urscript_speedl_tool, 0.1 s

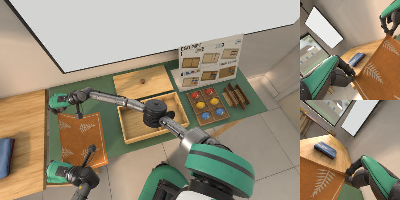R -472 740 315, -50 86 -6, -86 -51 -11, 0, tips 14 36 125, 24 47 125, 9 50 127, -10 43 56, -22 42 51. L -393 742 55, -49 87 8, 85 50 -14, 0, tips 14 -38 125, 25 -48 125, 7 -50 127, -10 -43 56, -22 -42 51. Base. Camera 909, 1 89 46, 100 -1 0

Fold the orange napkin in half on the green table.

speedl(in_tool([-0.005, -0.107, 0.018, 0.15, 0.01, 0.06]), a=5) # right
rq_move(255) # right
set_thumb([0.000, 0.000, 0.000]) # right
set_index([0.000, 0.000, 0.000]) # right
set_middle([0.000, 0.000, 0.000]) # right
set_ring([0.000, 0.000, 0.000]) # right
set_little([0.000, 0.000, 0.000]) # right
speedl(in_tool([0.030, 0.108, 0.023, -0.13, -0.01, 0.00]), a=5) # left
rq_move(255) # left
set_thumb([0.000, 0.000, 0.000]) # left
set_index([0.000, 0.000, 0.000]) # left
set_middle([0.000, 0.000, 0.000]) # left
set_ring([0.000, 0.000, 0.000]) # left
set_little([0.000, 0.000, 0.000]) # left
set_base([0.000, 0.000, 0.00])
